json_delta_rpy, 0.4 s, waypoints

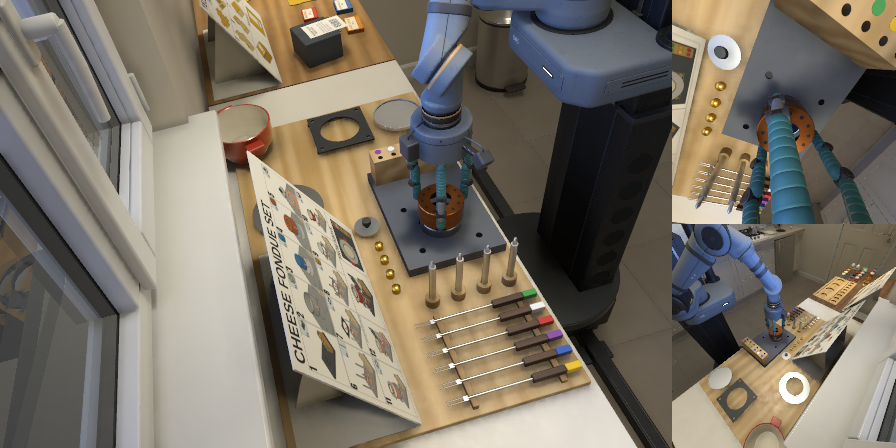R 418 229 891, 0 0 -100, -35 -94 0, 85. Base. Camera 694 929 1662, -7 -68 -73, -96 24 -13

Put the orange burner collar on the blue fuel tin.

{"arm": {"position": {"x": -0.1, "y": -0.5, "z": -7.6}, "grip": 0.59}}
